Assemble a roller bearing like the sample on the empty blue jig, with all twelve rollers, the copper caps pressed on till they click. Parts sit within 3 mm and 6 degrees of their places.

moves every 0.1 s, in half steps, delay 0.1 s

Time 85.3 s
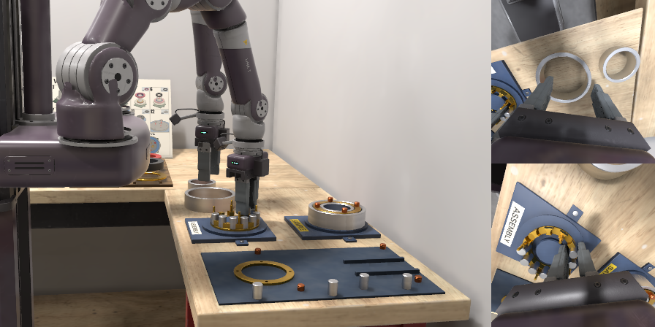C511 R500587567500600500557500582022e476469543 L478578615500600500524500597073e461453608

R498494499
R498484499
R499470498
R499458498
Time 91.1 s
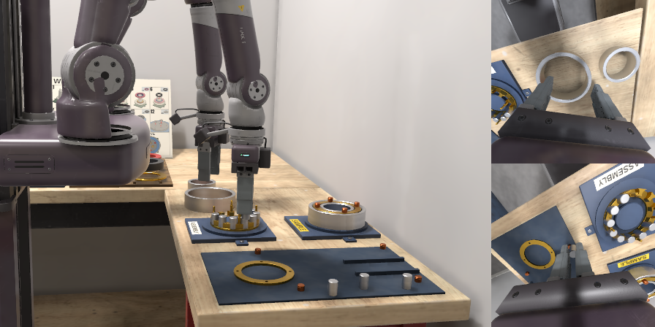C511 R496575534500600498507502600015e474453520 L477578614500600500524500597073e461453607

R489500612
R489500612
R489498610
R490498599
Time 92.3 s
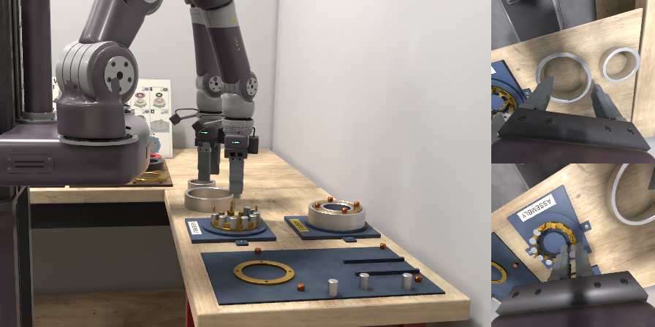C511 R494576569500600500507500600015e470460541 L477578615500600500524500597073e461453607

R499500498
hold
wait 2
R499514496500502500500
R501530496
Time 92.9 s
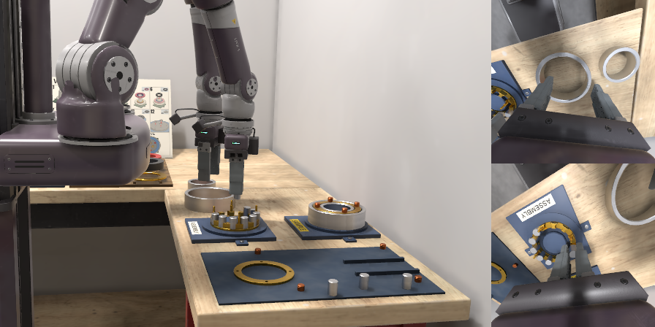C511 R494578569500600500508500600015e470461541 L477578614500600500524500597073e461453607

R499538498
R499536498
R498528499
R498520499
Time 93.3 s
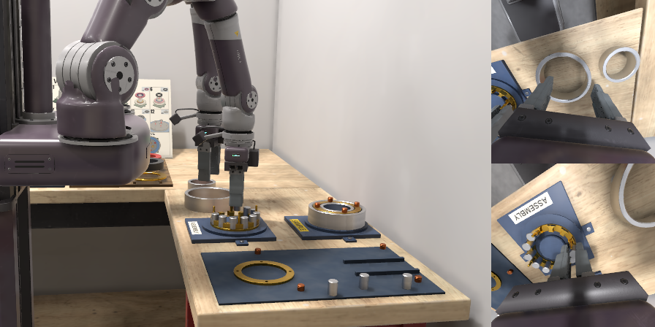C511 R494585569500600500508500600015e473466544 L477578615500600500524500597073e461453607

hold
R499502498
hold
hold
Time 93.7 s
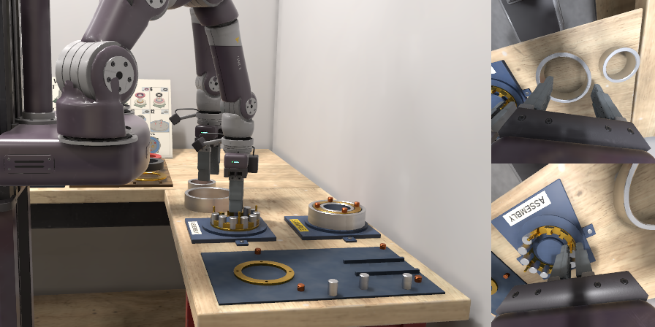C511 R494586569500600500508500600015e473467544 L477578615500600500524500597073e461453607

R499502498500500500510
R499502498500500500507
hold
hold
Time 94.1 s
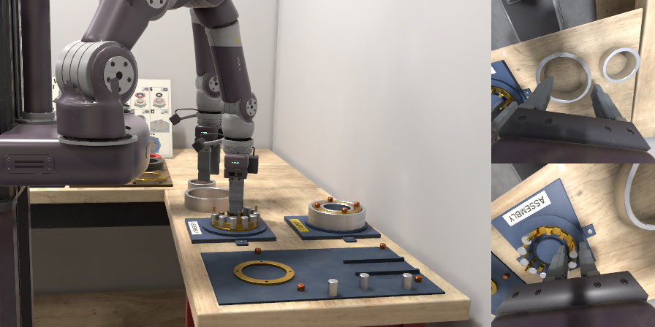C511 R494587569500600500508500600022e473468545 L477578615500600500524500597073e461453607

R497490497
R497478497
R499464498
R499454498
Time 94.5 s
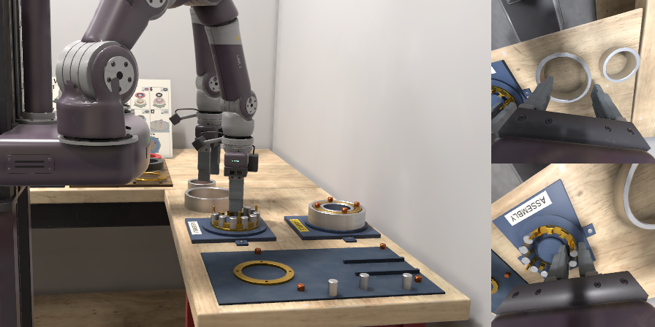C511 R494583569500600500508500600022e472465543 L477578615500600500524500597073e461453607

R507460481500498500500
R518480449500492500500
R529496421500486500503
R536498404500484500500
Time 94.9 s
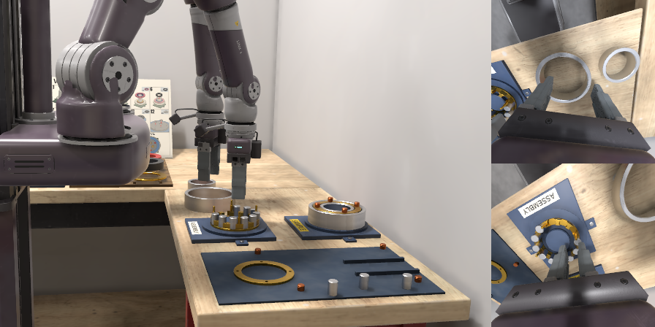C511 R497578562500600500504500600022e474460536 L477578615500600500524500597073e461453608

R540498396500484500500
R539500392498482499500
R539500394498482499500
R539500392498482499500
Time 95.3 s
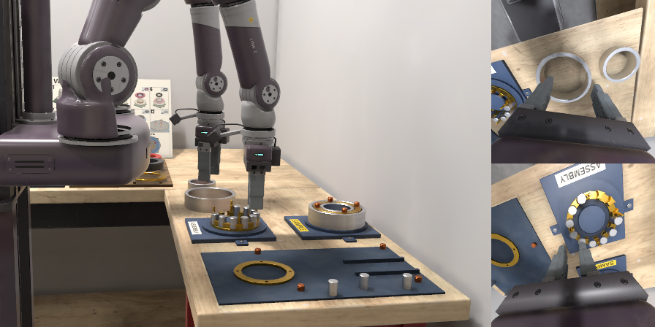C511 R505578541499600501491499600025e480458523 L477578614500600500524500597073e461453607

R541498392498484499500
R539498394498484499500
R539498394498482499503
R541500392498482499500
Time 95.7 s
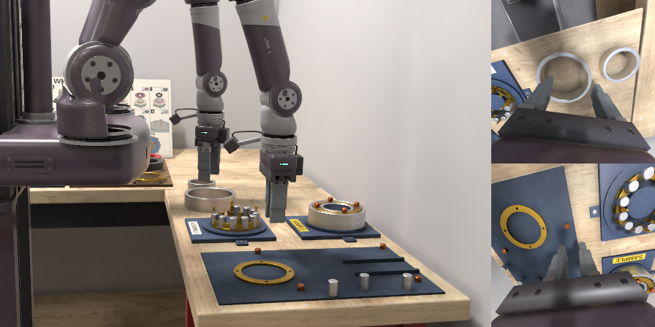C511 R514578519499600501479499598025e485458509 L477578614500600500524500597073e461453607

R541500392498482499500
R538500395498482499500
R538498395498482499500
R538500397496484499500
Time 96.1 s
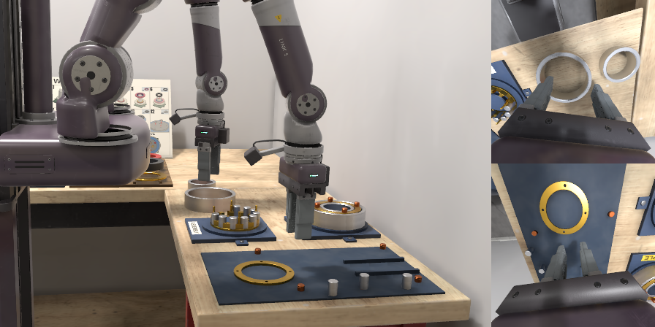C511 R523578497499600502466498594028e489460495 L477578614500600500524500597073e461453607

R536512404496486499500
R530528420498490499500
R522534441498494499500
R514528462
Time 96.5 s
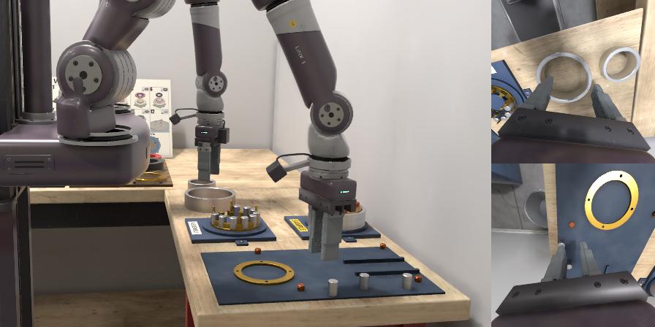C511 R530582478499600501458499591028e494467485 L477578614500600500524500597073e461452607

R505518482498498499500
hold
hold
hold
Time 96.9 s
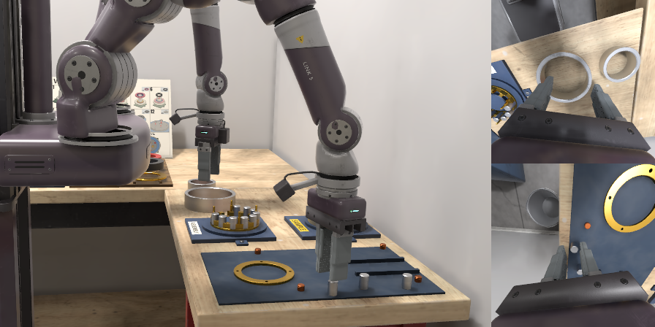C511 R531585475500600500457500590028e495469484 L477578614500600500524500597073e461452607

hold
hold
R501510504
R502520506
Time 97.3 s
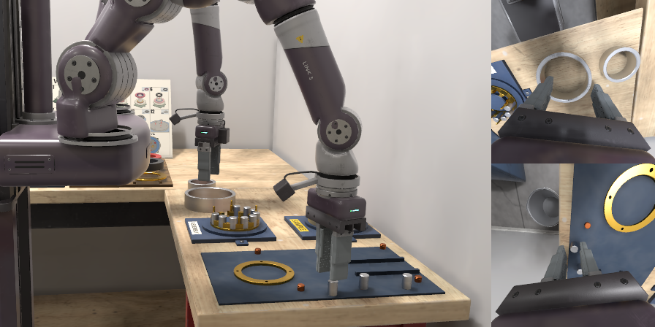C511 R532587475500600500457500590028e496470484 L477578614500600500524500597073e461452607

R501524504
R498520501502500499500
R498512501
hold
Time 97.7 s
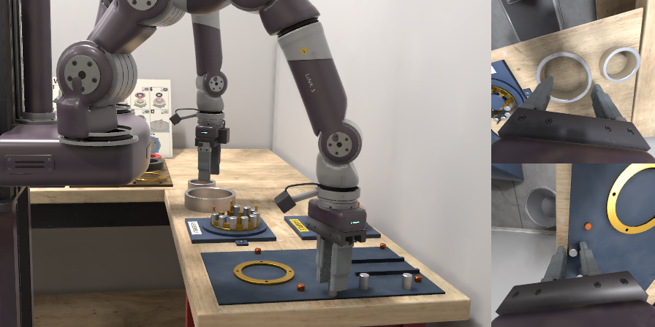C511 R532591475500600501457499590028e498473483 L477578614500600500524500597073e461452607

R498498501
R498496501499500498482
hold
hold
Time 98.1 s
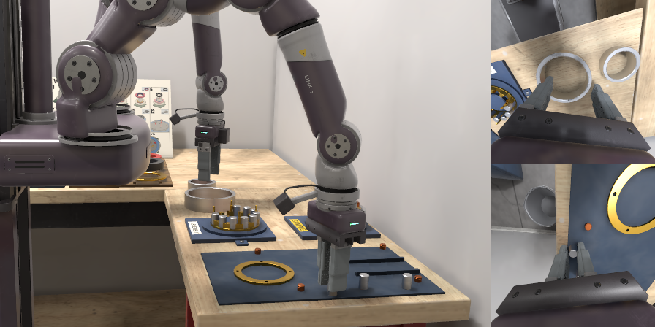C511 R532590475501600500457500590015e498473483 L477578614500600500524500597073e461452607

hold
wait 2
R498482501
R497462503
R489436518
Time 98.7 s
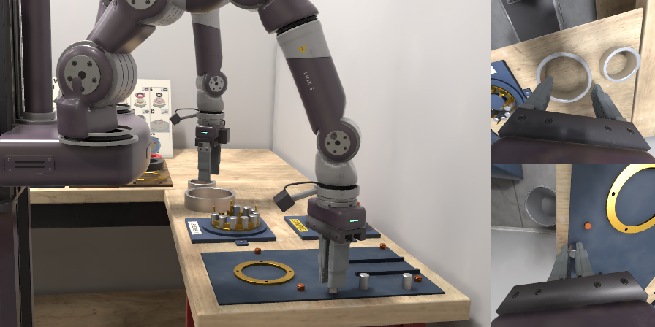C511 R532587476501600500457500590015e496470484 L478578614500600500524500597073e461452607

R480422539
R466438569
R457466592501500502500
R453488602
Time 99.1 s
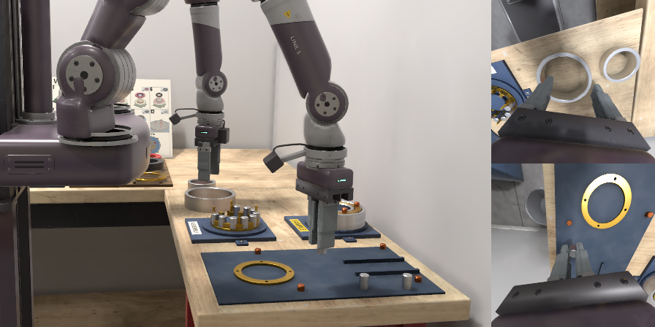C511 R526575488501600500457501590015e488459493 L477578614500600500524500597073e461453607

R452496604
R450498605
R448500605
R448500605
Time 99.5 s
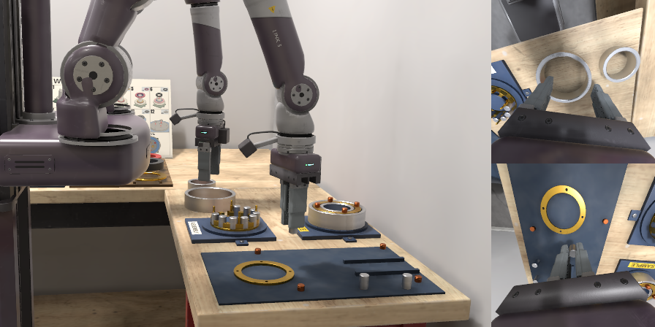C511 R515575510501600499457501590015e483455506 L477578614500600500524500597073e461453607

R448500605
R450498605
R450498605504500501500
R450498605
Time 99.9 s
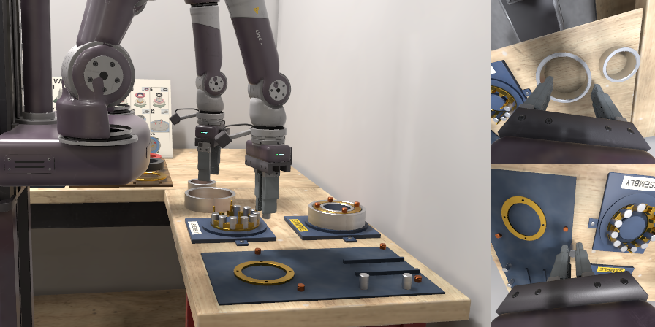C511 R505575532501600499457501590015e477454519 L477578614500600500524500597073e461453607

R448500605
R450500605
R451498602
R453498593
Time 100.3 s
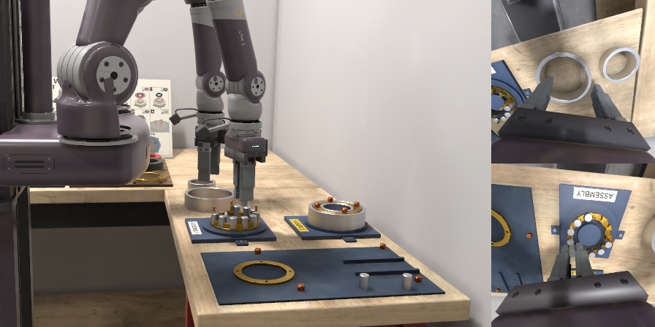C511 R495574554501600499457501590015e471455532 L477578614500600500524500597073e461453607

R457500582
R470500559
R482500537
R490502515
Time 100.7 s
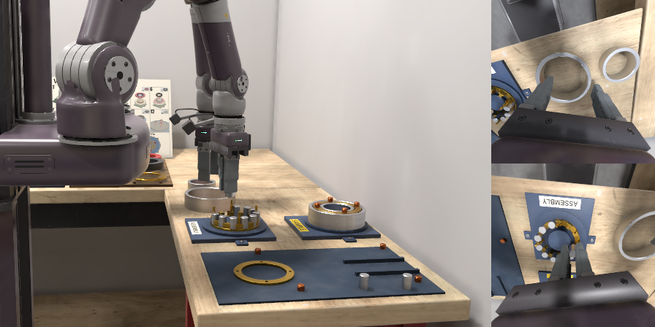C511 R488575567501600500457500590015e466457539 L477578615500600500524500597073e461453607

R497504503
R498504499
R498502499
R498502499
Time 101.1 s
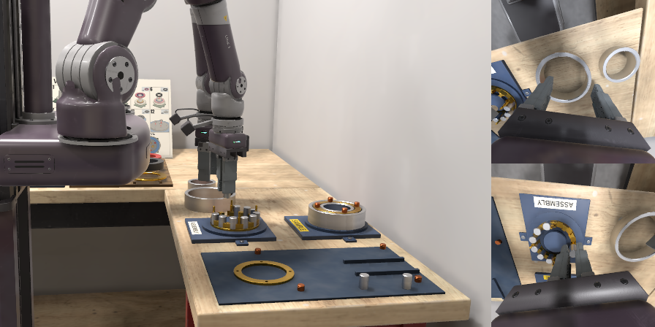C511 R488576568501600500457500590015e467458540 L477578615500600500524500597073e461453607

hold
hold
R499498498
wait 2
R499514498501500502500
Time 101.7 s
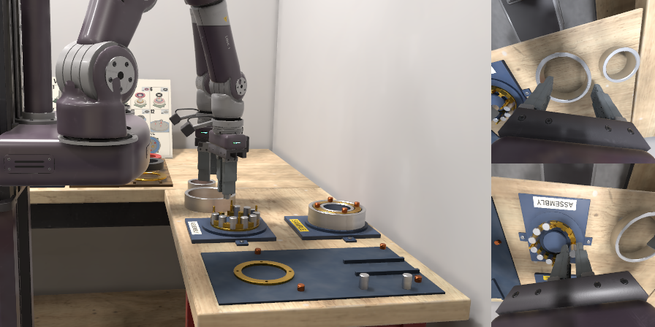C511 R488576568501600500457500590015e467458540 L477578615500600500524500597073e461453607

R499530498
R499538498
R499534498
R499528498
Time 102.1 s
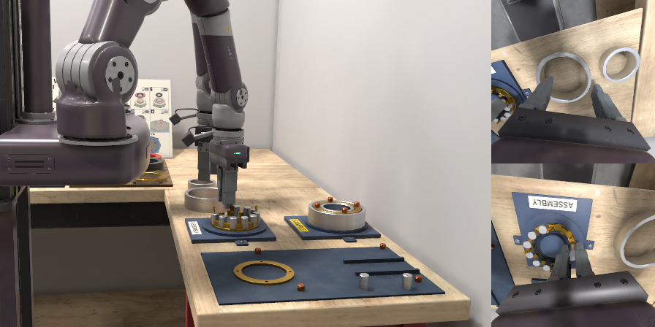C511 R488584567500600500457500590015e470464543 L477578615500600500524500597073e461453607

R499520498
R499510498
hold
hold
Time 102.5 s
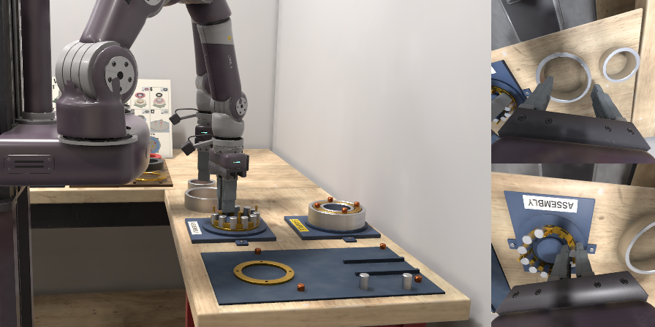C511 R488586567500600500457499590015e470466544 L477578615500600500524500597073e461453607

R499500498500500500510
R499500498500500500507
hold
hold
R498490499
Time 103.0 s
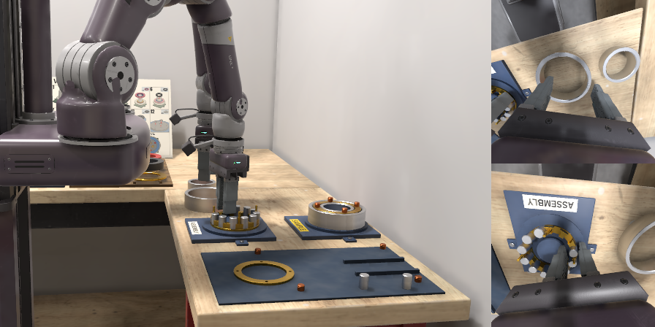C511 R488587567499600500457499590025e471466544 L477578615500600500524500597073e461453607

R498478499
R498466499
R499456498
R509462481500496500500
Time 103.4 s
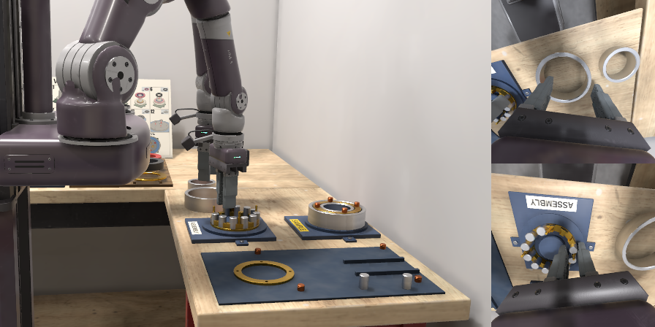C511 R488581568500600500457499590022e468461542 L477578615500600500524500597073e461453607

R530478454500492500500
R547494427500488500503
R557500412498484499500
R563500404498482499500
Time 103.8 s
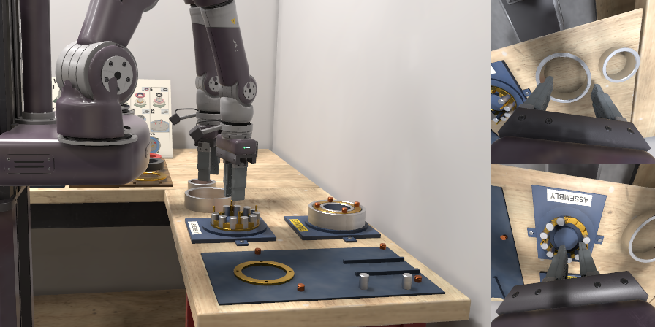C511 R496578557499600501451499587025e474458533 L477578615500600500524500597073e461453608

R563500402499482498500
R561500405499484498500
R563498402498484499500
R563498402498482499500
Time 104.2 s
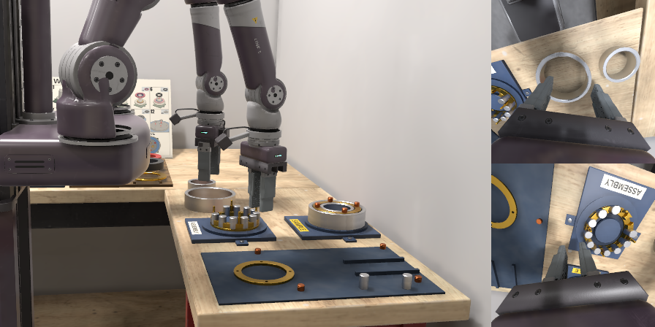C511 R509578537499600501440498580025e482458520 L477578614500600500524500597073e461453607

R561500405498482499500
R563500404498482499503
R563500404498484499500
R563498402498484499500
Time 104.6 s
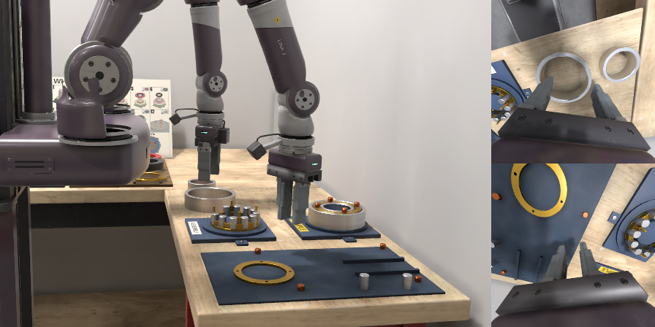C511 R523578517499600501430498572028e489461508 L477578614500600500524500597073e461452607

R561498403497482497500
R561500405497482497500
R561502405498484499500
R557512412498486499500
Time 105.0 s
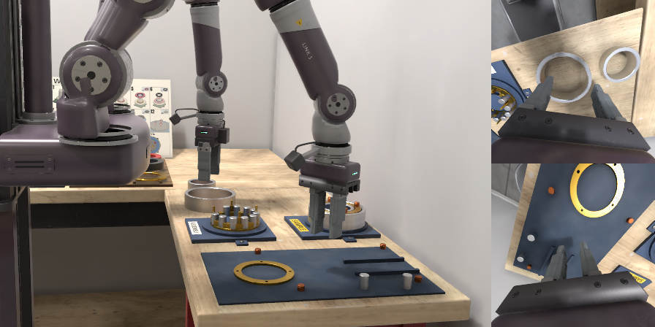C511 R536578497499600501422499562028e496466496 L477578614500600500524500597073e461452607

R549528427498490499500
R535536448498494499500
R519530467
R508518485499498498500
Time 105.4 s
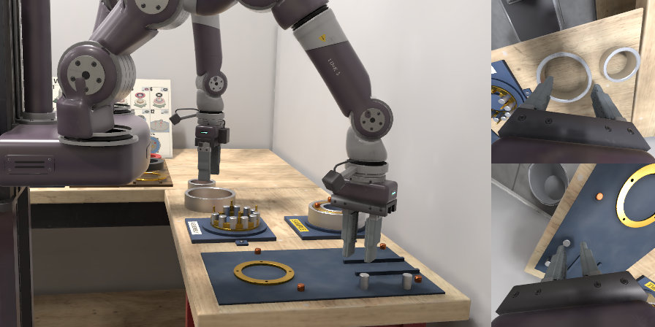C511 R546584484499600500418499557028e501474489 L478578614500600500524500597073e461452607

R503508495
hold
hold
hold
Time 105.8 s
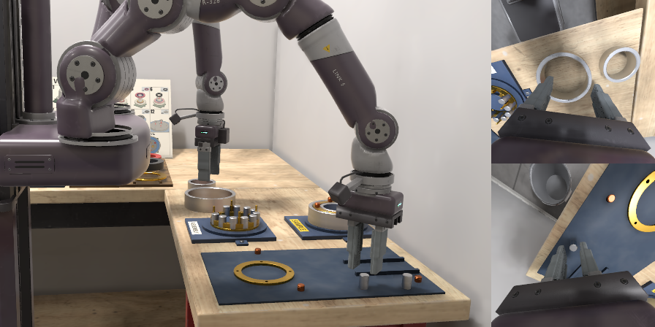C511 R546586483500600500417499556028e502475489 L477578614500600500524500597073e461452607

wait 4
R499496502
hold
R498498501
hold
R498500499
R496510499
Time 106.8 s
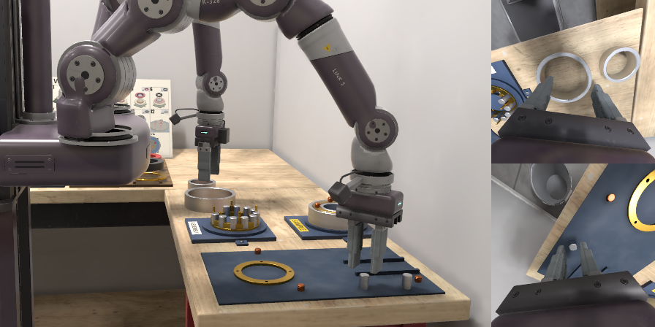C511 R547585483500600500417499556028e502475489 L477578614500600500524500597073e461452607

R496520499
R498524501
R498522501
R498512501
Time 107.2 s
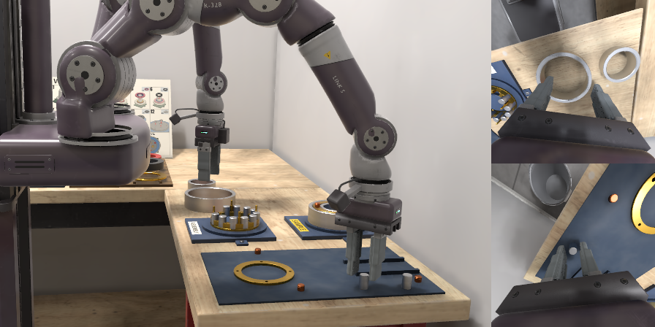C511 R546590483499600500417499556028e503479489 L477578614500600500524500597073e461452607

hold
hold
R498498501499500498482
R498498501
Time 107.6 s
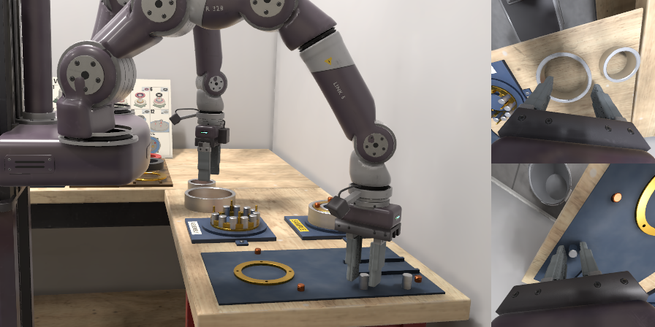C511 R546591483500600500417500557028e503479489 L477578614500600500524500597073e461452607

hold
hold
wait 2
R498480501
R497460503
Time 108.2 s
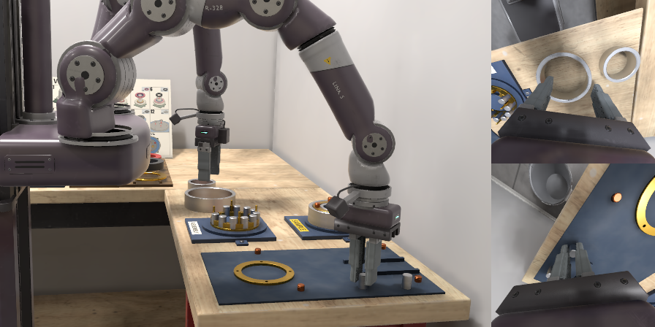C511 R546591483500600500417500556015e503478489 L477578614500600500524500597073e461452607

R486436517
R469424536
R453440560501500502500
R439466581
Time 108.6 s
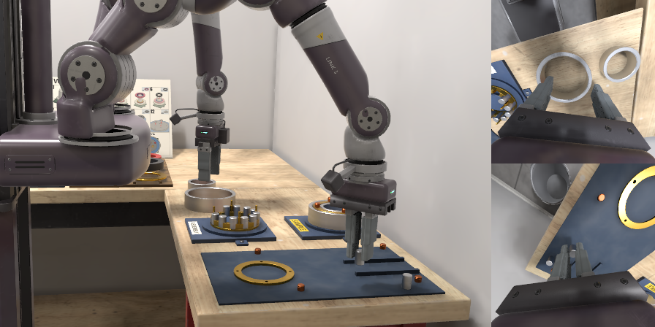C511 R541577490501600500418501557015e496466494 L477578614500600500524500597073e461452607

R431486590
R431496590
R429500592
R429500592
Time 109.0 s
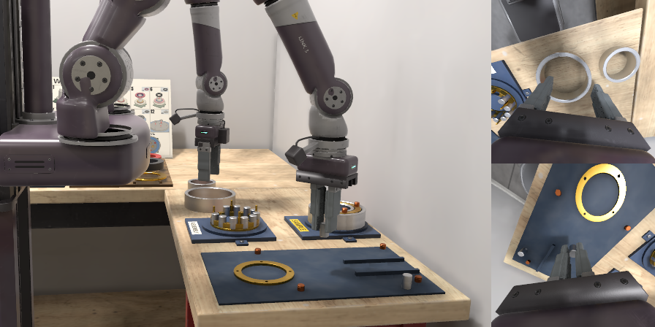C511 R528575506500600499418501557015e488459505 L477578614500600500524500597073e461453607

R429498590
R427498593
R427500593
R427500593
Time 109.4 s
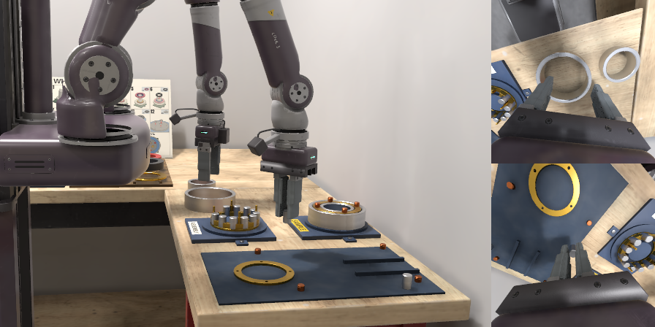C511 R513575525501600499418501557015e481456516 L477578614500600500524500597073e461453607

R427498593
R427498593
R429500592
R429500590
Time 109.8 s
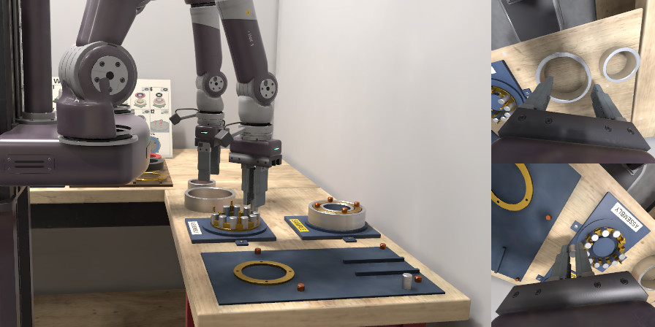C511 R499575545501600499418501557015e472455528 L477578614500600500524500597073e461453607

R435500582
R442498572
R457500552
R472502531
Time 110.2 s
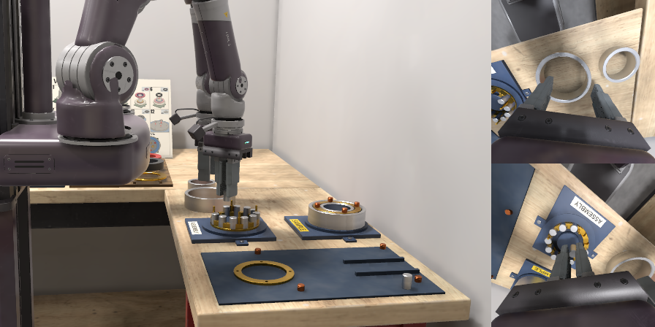C511 R485575562501600499418501557015e465456537 L477578615500600500524500597073e461453607

R488502514502500501500
R495504504
R499504498
R499502498
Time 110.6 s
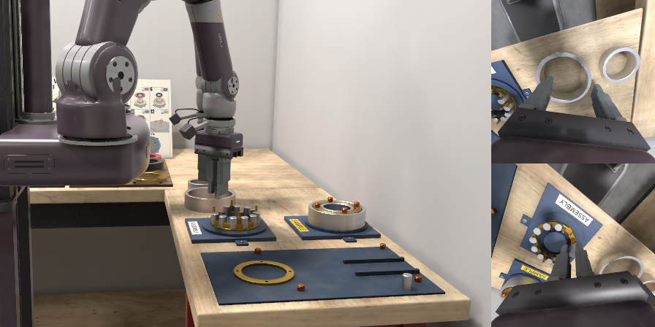C511 R484576563500600500418500557015e465457538 L477578615500600500524500597073e461453607

hold
R498500499
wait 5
R499498496
hold
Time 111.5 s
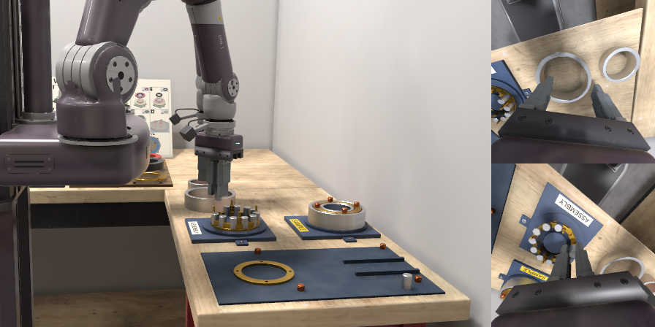C511 R484576564500600500418500557015e465457538 L477578615500600500524500597073e461453607

hold
hold
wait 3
R499514498
R500530500
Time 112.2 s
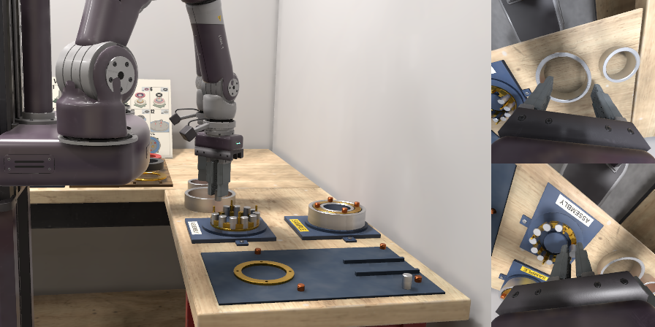C511 R484578563500600500418500557015e465458539 L477578614500600500524500597073e461453607

R498538501
R498536501
R498530499
R499520498
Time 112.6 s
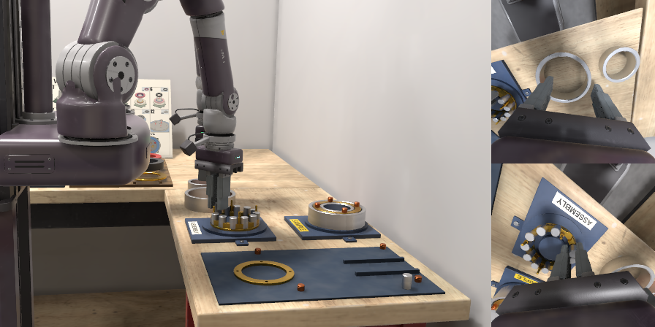C511 R484585564500600499418500557015e468464543 L477578615500600500524500597073e461453607

R499510498502500499500
hold
hold
R499500498500500500510
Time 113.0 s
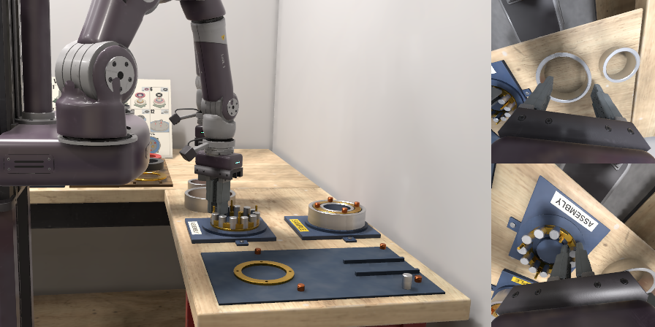C511 R484587564500600500417500556015e468465543 L477578614500600500524500597073e461453607

R499500498500500500507
hold
hold
R498496499
R498486499
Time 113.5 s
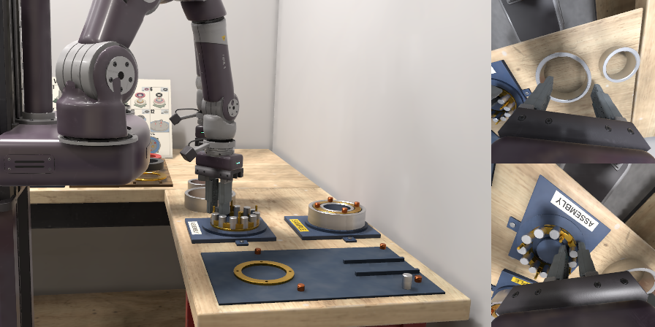C511 R484587564500600500417500556022e468465543 L477578615500600500524500597073e461453607

R498472499
R498458499
R502454493
R525468472500496500500
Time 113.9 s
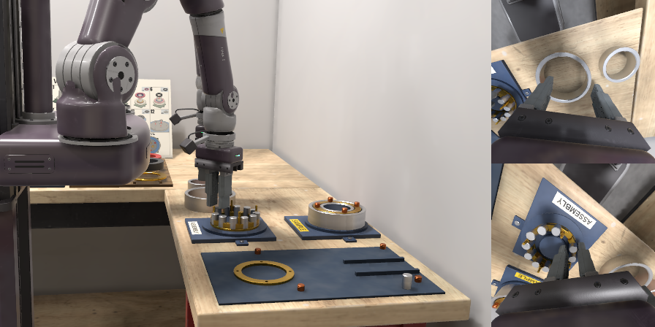C511 R484580564500600500417500556022e466459539 L477578615500600500524500597073e461453607

R549488448500490500503
R569498429500486500500
R577500421500486500500
R578500418498486499500
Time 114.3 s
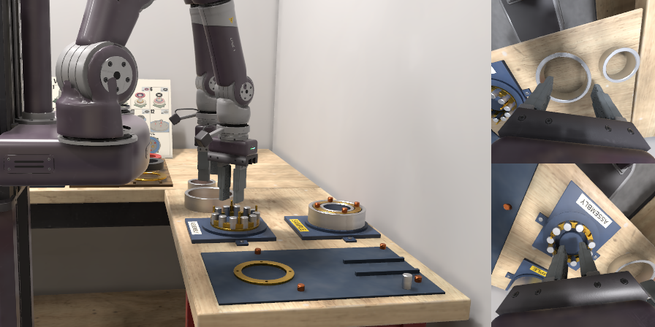C511 R495578553499600501413499550025e474458530 L477578615500600500524500597073e461453608

R578500418498484499500
R578500418498484499500
R578498418499484496500
R580500418499484496500
